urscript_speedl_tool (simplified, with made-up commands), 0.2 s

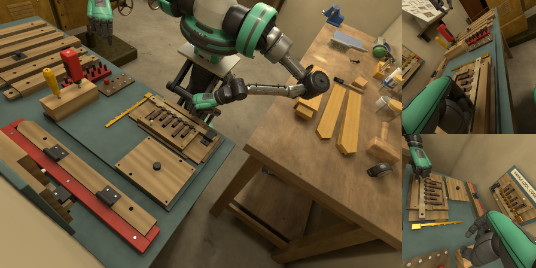R -247 446 747, 1 100 0, 29 -1 -96, 9, tips 15 30 124, 16 64 126, 6 43 74, -10 40 66, -22 39 59. L 107 630 617, -14 99 1, 99 14 -6, 0, tips 21 -44 80, 18 -45 123, 6 -43 74, -10 -40 66, -23 -39 60. Base. Camera 1515, 16 77 62, 98 -21 0

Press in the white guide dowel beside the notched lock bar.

right: speedl(in_tool([0.000, 0.000, 0.000, 0.00, 0.00, 0.00]), a=5)
right: rq_move(232)
right: set_thumb([0.000, 0.000, 0.000])
right: set_index([0.000, 0.000, 0.000])
right: set_middle([0.000, 0.000, 0.000])
right: set_ring([0.000, 0.000, 0.000])
right: set_little([0.000, 0.000, 0.000])
left: speedl(in_tool([0.003, 0.000, -0.019, -0.01, 0.01, 0.00]), a=5)
left: rq_move(255)
left: set_thumb([0.000, 0.000, 0.000])
left: set_index([-0.001, -0.009, 0.004])
left: set_middle([0.000, 0.000, 0.000])
left: set_ring([0.000, 0.000, 0.000])
left: set_little([0.000, 0.000, 0.000])
set_base([0.000, 0.000, 0.00])
